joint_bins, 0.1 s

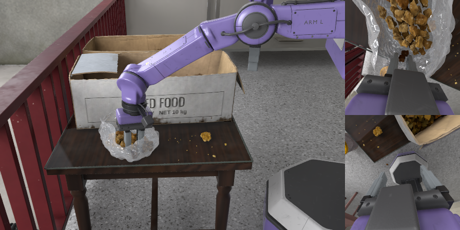R joints 120 14 71 112 90 83 -115, 358 29 719, 0 0 -100, 0 -100 0, 94. L joints 93 3 -5 37 22 -62 -45, 669 297 515, 7 1 -100, -82 -57 -6, 24. Torso joints 479. Camera 338 1041 1027, 24 -86 -45, -96 -27 -1

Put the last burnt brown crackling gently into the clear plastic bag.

128 128 128 128 128 128 128 255 128 128 128 128 128 128 128 91 128
